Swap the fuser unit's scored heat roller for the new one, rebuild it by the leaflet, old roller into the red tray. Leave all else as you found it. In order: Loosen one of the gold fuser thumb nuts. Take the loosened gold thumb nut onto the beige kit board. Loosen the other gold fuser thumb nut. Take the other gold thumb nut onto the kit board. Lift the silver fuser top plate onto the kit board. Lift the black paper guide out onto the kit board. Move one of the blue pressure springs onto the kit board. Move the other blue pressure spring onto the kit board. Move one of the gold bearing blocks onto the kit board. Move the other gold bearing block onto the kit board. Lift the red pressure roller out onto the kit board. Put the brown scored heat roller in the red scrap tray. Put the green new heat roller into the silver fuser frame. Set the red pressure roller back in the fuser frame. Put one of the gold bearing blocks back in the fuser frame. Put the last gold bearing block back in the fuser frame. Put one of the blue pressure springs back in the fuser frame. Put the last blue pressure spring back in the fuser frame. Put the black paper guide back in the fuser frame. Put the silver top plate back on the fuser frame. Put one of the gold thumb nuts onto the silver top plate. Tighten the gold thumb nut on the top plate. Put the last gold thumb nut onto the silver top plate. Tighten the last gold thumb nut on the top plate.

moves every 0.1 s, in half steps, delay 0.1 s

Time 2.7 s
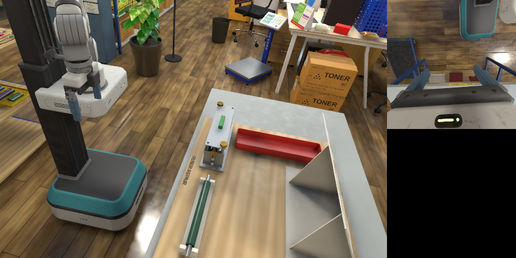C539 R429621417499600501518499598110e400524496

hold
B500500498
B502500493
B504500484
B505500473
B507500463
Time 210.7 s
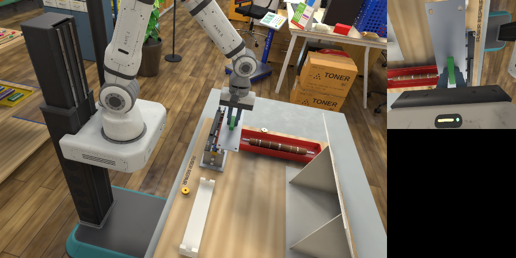C539 R543644440500600500403500523016e473524442

R475518545
R488514522
R496506507
hold
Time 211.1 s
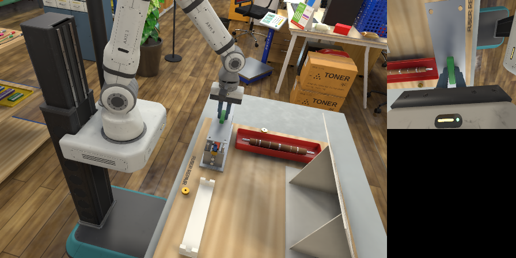C539 R537647451500600500403500523016e471523445

hold
hold
R500500500
R500504503500502500500
R500508503500504500500
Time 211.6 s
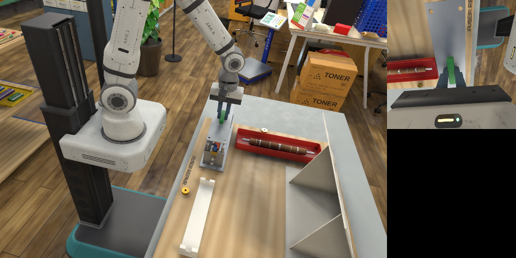C539 R537648451500600500403500523016e471524445

R499508501
R499508499
R500508500
R500508500
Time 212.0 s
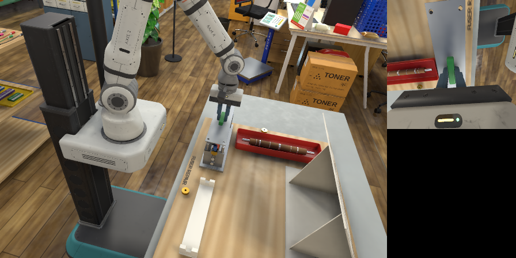C539 R537650451500600500403500524016e473524445

R500510500
R499510499
R500508500
R500508500
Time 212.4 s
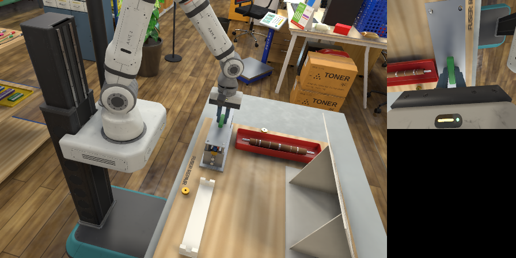C539 R537653451500600500403500524016e475525445

R500508500
R500508500
R500496500
hold
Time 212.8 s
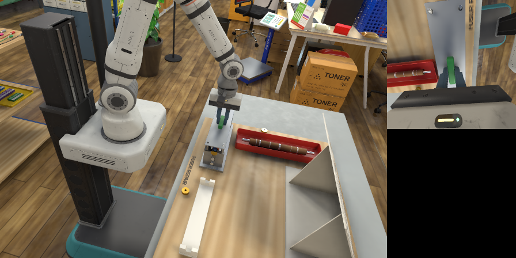C539 R537654451500600500403500524016e476525445

hold
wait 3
R500500500500500500513
hold
hold
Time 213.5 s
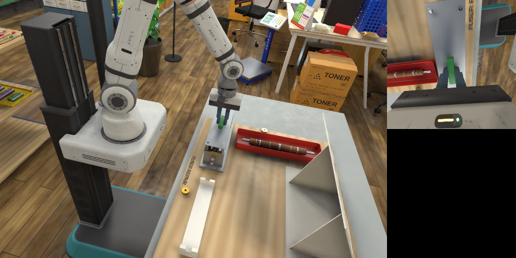C539 R537654451500600500403500524016e476525445

hold
hold
hold
R499492501
R499474501
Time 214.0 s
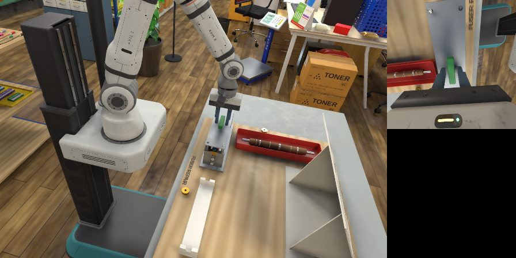C539 R537654451500600500403500524029e476525445

R503458503500504500504
R514454505500514500500
R533468514500524500500
R560494529500536500500
